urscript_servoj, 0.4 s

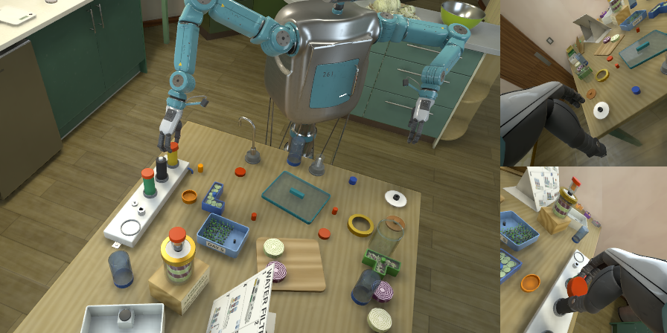R joints 40 129 -92 111 39 -13 89, 161 -676 214, 0 0 -100, 64 -76 0, 36, tips 15 17 124, 21 68 125, 4 68 125. L joints 89 68 -99 131 61 -49 33, 396 199 234, 0 0 -100, -78 63 0, 88, tips 15 5 124, 21 -99 126, 4 -98 125. Torso joints 437. Base. Camera 1192 -944 1146, -63 36 -69, 42 90 9
servoj([0.6990, 2.2468, -1.6103, 1.9345, 0.6828, -0.2210, 1.5594]) # right
rq_move(161) # right
set_thumb([0.015, 0.017, 0.124]) # right
set_index([0.021, 0.068, 0.125]) # right
set_middle([0.004, 0.068, 0.125]) # right
servoj([1.5483, 1.1870, -1.7207, 2.2784, 1.0729, -0.8515, 0.5750]) # left
rq_move(21) # left
set_thumb([0.015, 0.005, 0.124]) # left
set_index([0.021, -0.099, 0.126]) # left
set_middle([0.004, -0.098, 0.125]) # left
set_torso([0.437])
set_base([0.000, 0.000, 0.0000])

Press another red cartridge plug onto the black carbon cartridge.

servoj([0.7343, 2.2043, -1.6964, 1.8053, 0.6909, -0.1675, 1.5693]) # right
rq_move(200) # right
set_thumb([0.017, 0.038, 0.120]) # right
set_index([0.021, 0.055, 0.121]) # right
set_middle([0.004, 0.061, 0.123]) # right
servoj([1.5482, 1.1882, -1.7210, 2.2777, 1.0742, -0.8505, 0.5729]) # left
rq_move(22) # left
set_thumb([0.015, 0.004, 0.124]) # left
